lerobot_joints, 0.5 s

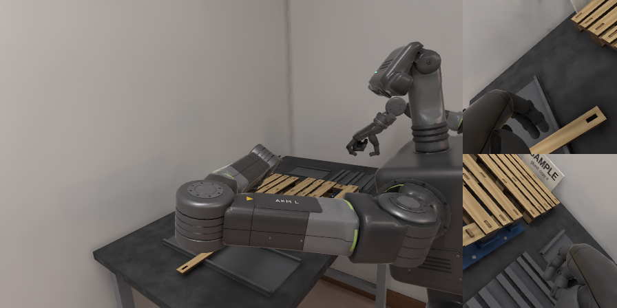R joints 97 111 -68 121 105 -69 -5, 346 -451 126, 0 1 -100, 96 30 0, 27, tips 16 18 107, 16 76 108, 6 44 74, -10 40 66, -22 39 59. L joints 113 44 -95 121 63 -82 80, 501 136 76, 0 2 -100, -100 -2 0, 29, tips 15 -25 124, 24 -69 125, 6 -69 126, -10 -40 66, -21 -39 59. Torso joints 172. Base. Camera -46 737 502, 65 -71 -27, -75 -66 -8
{"right_j1.pos": 97.4, "right_j2.pos": 110.9, "right_j3.pos": -67.7, "right_j4.pos": 120.9, "right_j5.pos": 104.9, "right_j6.pos": -69.2, "right_j7.pos": -5.5, "right_grip.pos": 28, "right_thumb_x.pos": 16.0, "right_thumb_y.pos": 18.0, "right_thumb_z.pos": 106.6, "right_index_x.pos": 16.2, "right_index_y.pos": 76.1, "right_index_z.pos": 107.8, "right_middle_x.pos": 6.3, "right_middle_y.pos": 44.0, "right_middle_z.pos": 74.3, "right_ring_x.pos": -9.9, "right_ring_y.pos": 39.8, "right_ring_z.pos": 65.9, "right_little_x.pos": -21.6, "right_little_y.pos": 39.3, "right_little_z.pos": 59.2, "left_j1.pos": 112.9, "left_j2.pos": 43.9, "left_j3.pos": -94.7, "left_j4.pos": 120.8, "left_j5.pos": 63.2, "left_j6.pos": -82.4, "left_j7.pos": 80.3, "left_grip.pos": 30, "left_thumb_x.pos": 15.2, "left_thumb_y.pos": -24.6, "left_thumb_z.pos": 124.3, "left_index_x.pos": 23.6, "left_index_y.pos": -68.6, "left_index_z.pos": 125.4, "left_middle_x.pos": 6.0, "left_middle_y.pos": -68.6, "left_middle_z.pos": 125.7, "left_ring_x.pos": -9.6, "left_ring_y.pos": -40.2, "left_ring_z.pos": 65.7, "left_little_x.pos": -21.1, "left_little_y.pos": -39.3, "left_little_z.pos": 59.1, "t1.pos": 171.8, "forward.pos": 0.0, "left.pos": 0.0, "turn_left.pos": 0.0}

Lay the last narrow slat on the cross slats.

{"right_j1.pos": 97.3, "right_j2.pos": 110.9, "right_j3.pos": -67.9, "right_j4.pos": 120.8, "right_j5.pos": 104.8, "right_j6.pos": -69.0, "right_j7.pos": -5.6, "right_grip.pos": 28, "right_thumb_x.pos": 15.9, "right_thumb_y.pos": 18.1, "right_thumb_z.pos": 106.6, "right_index_x.pos": 16.2, "right_index_y.pos": 76.2, "right_index_z.pos": 107.8, "right_middle_x.pos": 6.3, "right_middle_y.pos": 44.0, "right_middle_z.pos": 74.4, "right_ring_x.pos": -9.8, "right_ring_y.pos": 39.7, "right_ring_z.pos": 66.3, "right_little_x.pos": -21.6, "right_little_y.pos": 38.7, "right_little_z.pos": 59.4, "left_j1.pos": 108.8, "left_j2.pos": 59.7, "left_j3.pos": -94.7, "left_j4.pos": 119.6, "left_j5.pos": 61.7, "left_j6.pos": -73.2, "left_j7.pos": 66.1, "left_grip.pos": 31, "left_thumb_x.pos": 14.9, "left_thumb_y.pos": -23.9, "left_thumb_z.pos": 124.0, "left_index_x.pos": 23.9, "left_index_y.pos": -68.6, "left_index_z.pos": 125.6, "left_middle_x.pos": 6.0, "left_middle_y.pos": -68.6, "left_middle_z.pos": 125.7, "left_ring_x.pos": -9.7, "left_ring_y.pos": -40.2, "left_ring_z.pos": 65.5, "left_little_x.pos": -21.0, "left_little_y.pos": -39.8, "left_little_z.pos": 58.4, "t1.pos": 172.2, "forward.pos": 0.1, "left.pos": -0.2, "turn_left.pos": 0.0}
